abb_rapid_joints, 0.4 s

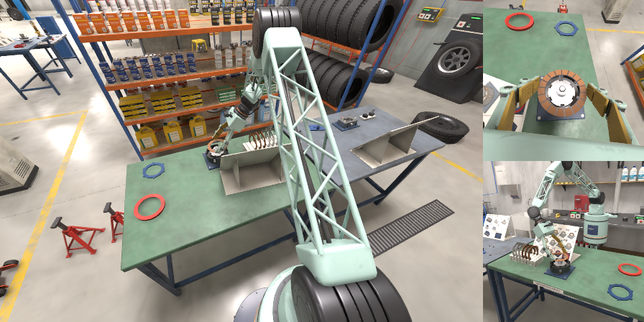R joints 14 59 85 51 53 -133, 930 -11 988, 10 62 -78, 99 -16 0, 125. Torso joints 280. Base. Camera 55 179 1712, 66 -27 -71, -38 -93 0
MoveAbsJ [14.2,58.9,84.8,50.8,53.4,-132.9], vmax, fine, tool0;
g_MoveTo 125.2;
Set_torso [279.5];
Set_base [0.0,0.0,0.0];

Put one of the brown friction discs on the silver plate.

MoveAbsJ [14.2,60.4,85.0,53.5,53.1,-135.3], vmax, fine, tool0;
g_MoveTo 119.0;
